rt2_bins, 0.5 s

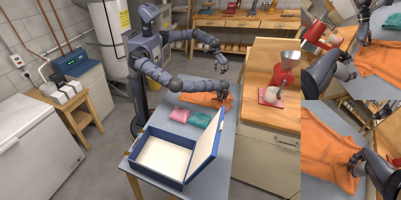R 633 -30 60, 0 0 -100, 6 100 0, 1, tips 16 41 123, 21 56 125, 4 57 125, -13 53 122, -28 56 109. L 584 144 192, 0 0 -100, -82 57 0, 39, tips 15 -20 124, 21 -74 125, 4 -74 125, -13 -75 122, -27 -77 109. Base. Camera 637 -1046 854, -39 66 -64, 89 45 -9

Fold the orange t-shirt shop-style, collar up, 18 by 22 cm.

0 124 146 121 124 129 142 255 128 128 128 128 128 128 128 128 128 128 128 128 128 128 128 128 128 128 128 128 128 150 128 128 128 128 128 128 128 128 128 128 128 128 128 128 128 128 128 128
